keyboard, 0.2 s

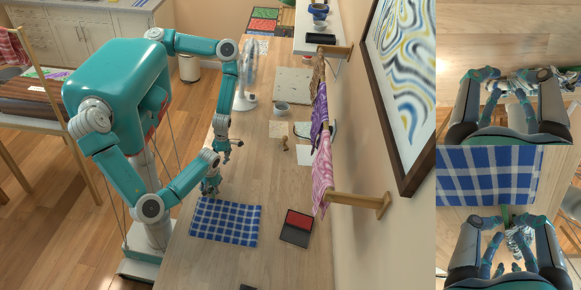R -33 1036 832, 3 99 16, -53 -12 84, 28, tips 0 -21 122, 21 0 121, 0 20 121, -20 0 121. L 9 1039 1003, -1 100 -6, 55 -4 -84, 38, tips 0 26 123, 26 0 123, 0 -25 123, -26 0 122. Base. Camera 2011, 0 69 73, 100 1 0

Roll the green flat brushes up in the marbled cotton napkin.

R> d4 f5 w4 i7 e1 l1 index -1 0 1 middle 0 -1 1 ring 1 0 1 L> a5 f3 s11 k2 z2 thumb 0 3 2 index 5 0 2 middle 0 -5 1 ring -5 0 2
